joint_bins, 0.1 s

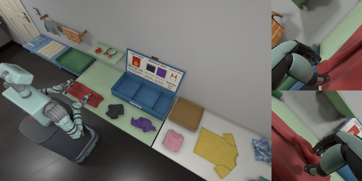R joints -5 21 -46 113 -36 -62 86, 371 -104 39, 53 0 -85, 85 0 53, 33, tips 13 17 105, 17 62 105, 3 62 105. L joints -1 31 -38 110 -28 -52 86, 422 187 32, 53 1 -85, -85 0 -53, 33, tips 13 -17 105, 18 -62 106, 3 -62 106. Torso joints 324. Base. Camera -81 -924 1385, 48 28 -83, 51 -86 1

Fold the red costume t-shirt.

127 128 128 130 131 127 126 105 128 128 128 128 128 128 128 128 128 128 129 127 130 131 126 128 104 128 128 128 128 128 128 128 128 128 128 128 128 128
